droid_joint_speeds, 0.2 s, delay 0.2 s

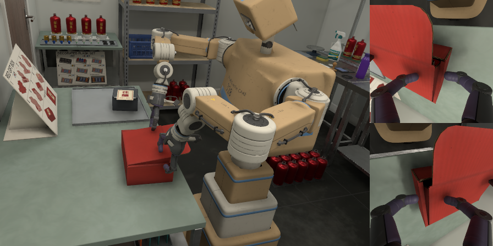R joints 94 32 -89 119 -67 -10 95, 390 -96 82, 23 39 -89, 12 90 42, 47, tips 0 -32 130, 0 31 130. L joints 94 34 -90 117 -65 -8 89, 396 101 82, 21 -40 -89, -8 90 -42, 47, tips 0 32 130, 0 -32 131. Torso joints 453. Base. Camera 631 918 685, -30 -83 -47, -95 29 10

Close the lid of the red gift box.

[0.02, 0.00, 0.01, 0.02, -0.01, 0.01, 0.01, 0.63, 0.000, 0.000, 0.000, 0.000, 0.000, 0.000, 0.06, 0.00, -0.05, 0.01, 0.03, 0.02, 0.03, 0.63, 0.000, 0.000, 0.000, 0.000, 0.000, 0.000, -0.010, 0.000, 0.000, 0.00]
